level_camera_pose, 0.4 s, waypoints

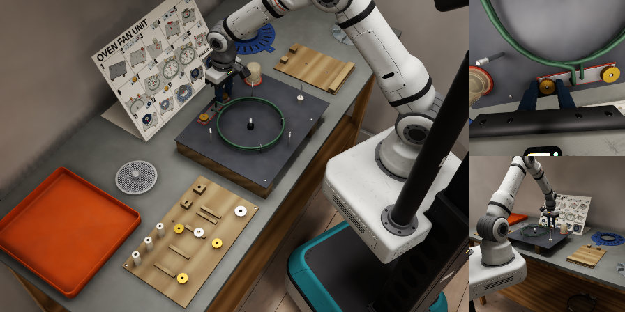R -31 1085 1083, 0 100 0, -64 0 -76, 31. Base. Camera 1170, 0 79 61, 100 0 0
R492771521500600500436500424031 B500500500

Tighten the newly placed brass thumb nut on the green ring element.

R492771521500600500406500465000 B501500500
